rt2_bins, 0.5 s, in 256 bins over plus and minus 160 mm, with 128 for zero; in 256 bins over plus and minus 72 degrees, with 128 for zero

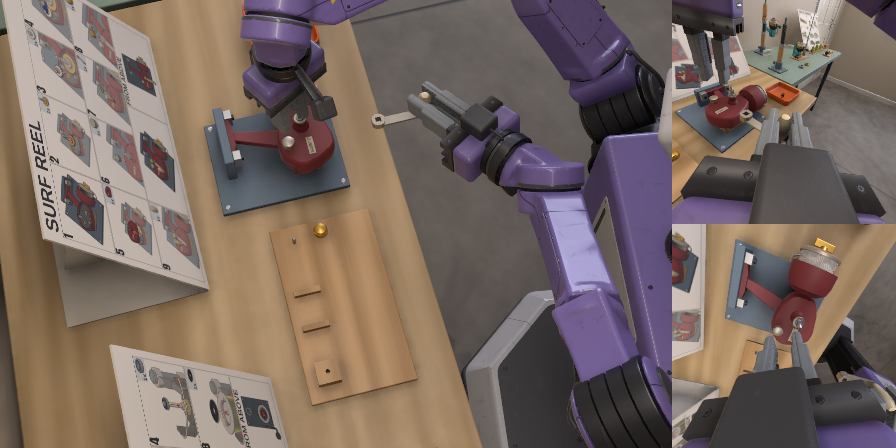R 525 -234 136, 0 0 -100, -76 -65 0, 21. L 351 -232 146, 63 -75 -17, -77 -64 0, 16. Base. Camera 491 477 1321, -1 -42 -91, -100 8 -3

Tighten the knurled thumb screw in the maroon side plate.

0 131 134 97 128 128 144 198 128 128 128 128 128 128 255 128 128 128
